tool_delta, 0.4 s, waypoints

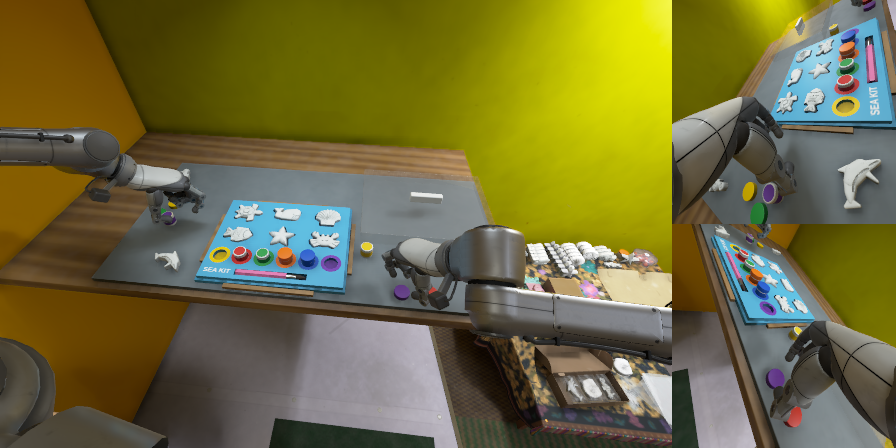R 138 534 351, -1 100 2, -57 -2 82, 28, tips 15 20 122, 17 81 123, 7 47 80, -11 44 71. L -355 504 522, 1 100 0, -82 1 -57, 26, tips 15 -21 122, 17 -80 124, 7 -47 80, -11 -43 71. Base. Head 15 46. Camera 574, 0 71 70, 100 0 0

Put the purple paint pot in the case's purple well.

R499500500500500500499t500500500i500500500m500500499r500499500 L433532513499500500501t500500500i500500500m500500500r500500500 B500500500
